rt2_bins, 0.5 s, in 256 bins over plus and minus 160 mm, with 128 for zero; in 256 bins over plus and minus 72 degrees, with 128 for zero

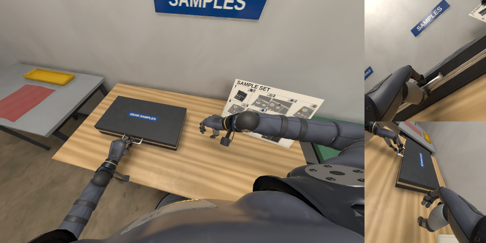R 390 -207 154, 3 2 -100, 80 60 4, 31, tips 15 24 124, 24 69 125, 6 70 125, -10 41 66, -21 39 60. L 480 196 61, 68 -33 -66, -59 29 -75, 1, tips 17 -40 123, 24 -60 128, 8 -51 124, -10 -43 56, -22 -42 51. Base. Head -13 54. Camera 122 -17 682, 57 -13 -81, -22 -98 0

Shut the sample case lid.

0 128 128 128 128 128 128 172 128 128 128 128 128 128 128 128 128 128 128 128 128 128 128 128 128 128 128 128 128 150 127 142 129 128 115 127 126 110 129 128 129 134 128 130 133 128 128 128 128 128
